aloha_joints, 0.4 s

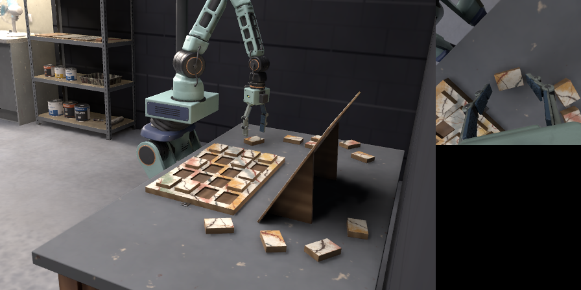R joints -53 21 -38 143 34 23 10, 305 84 58, 0 0 -100, 42 91 0, 91. Torso joints 367. Base. Camera 873 -1581 599, -38 86 -33, 91 42 4
[-0.923, 0.371, -0.668, 2.501, 0.587, 0.409, 0.177, 0.66, 0.367, 0.000, 0.000, 0.000]

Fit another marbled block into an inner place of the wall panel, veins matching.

[-0.815, 0.434, -0.544, 2.503, 0.705, 0.331, 0.082, 0.66, 0.367, 0.000, 0.000, 0.000]
